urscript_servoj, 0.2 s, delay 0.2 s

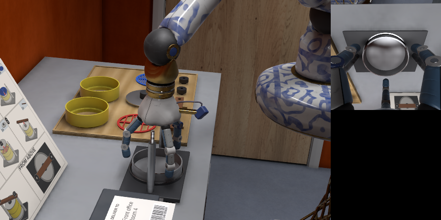R joints -44 50 2 80 -2 50 -13, 445 399 851, 0 1 -100, 51 86 1, 121, tips 0 -69 147, 59 34 147, -59 34 147. Torso joints 535. Base. Camera 309 1409 1459, 11 -89 -44, -99 -14 5
servoj([-0.7733, 0.8769, 0.0416, 1.3929, -0.0301, 0.8692, -0.2212])
rq_move(38)
set_thumb([0.000, -0.069, 0.147])
set_index([0.059, 0.034, 0.147])
set_middle([-0.059, 0.034, 0.147])
set_torso([0.535])
set_base([0.000, 0.000, 0.0000])

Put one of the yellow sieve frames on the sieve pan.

servoj([-0.7625, 0.7440, 0.0517, 1.3458, -0.0298, 1.0493, -0.2251])
rq_move(31)
set_thumb([0.000, -0.071, 0.147])
set_index([0.061, 0.035, 0.147])
set_middle([-0.061, 0.035, 0.147])
set_base([0.000, 0.000, 0.0005])
